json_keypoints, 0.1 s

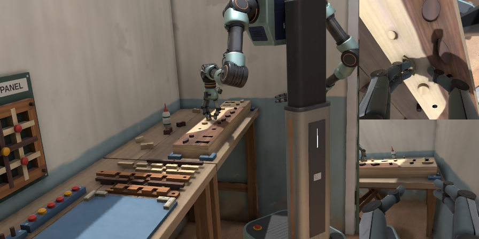R 333 -214 75, 65 73 -21, 75 -67 0, 58, tips 0 -38 146, 12 37 147, -12 37 147. L 250 297 87, 3 1 -100, -97 -23 -3, 31, tips 0 25 145, 12 -23 146, -12 -23 146. Base. Camera -1364 1253 534, 88 -42 -23, -45 -89 -9
{"right": {"points": [254.8, -302.1, 100.3, 303.8, -188.4, 75.3, 362.1, -240.5, 75.2], "thumb": [0.0, -37.9, 145.9], "index": [11.5, 37.3, 146.8], "middle": [-11.5, 37.5, 146.6]}, "left": {"points": [246.8, 295.0, 206.5, 225.2, 290.9, 85.9, 274.4, 302.6, 87.3], "thumb": [0.0, 24.9, 145.5], "index": [11.5, -22.6, 146.1], "middle": [-11.5, -22.9, 146.2]}, "base": [0.0, 0.0, 0.000]}

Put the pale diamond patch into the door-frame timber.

{"right": {"points": [255.0, -302.0, 100.5, 303.9, -188.4, 75.4, 362.2, -240.5, 75.3], "thumb": [0.0, -37.5, 145.9], "index": [11.5, 37.0, 146.7], "middle": [-11.5, 37.1, 146.5]}, "left": {"points": [257.5, 309.6, 211.8, 233.9, 305.4, 91.4, 284.2, 317.5, 92.2], "thumb": [0.0, 25.0, 145.5], "index": [11.5, -23.8, 147.0], "middle": [-11.5, -23.9, 146.7]}}
